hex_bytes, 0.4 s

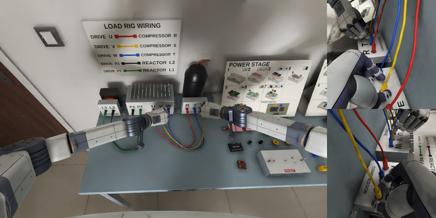R 209 652 501, -7 66 75, -100 -8 -2, 12, tips 15 28 124, 15 66 126, 6 43 74, -10 40 66, -22 39 60. L -13 652 466, 3 64 77, -100 8 -3, 10, tips 15 -29 124, 16 -65 126, 6 -44 74, -10 -40 66, -21 -39 59. Base. Head 0 52. Camera 707, 0 79 61, 100 0 0

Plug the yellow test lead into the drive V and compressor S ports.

800800800800800800E0E8008008008008008008008008008008008008008008007FB7F381C7EA7FD7EEF737FB7C580D80584F806800800800800800800800800800800800800800800
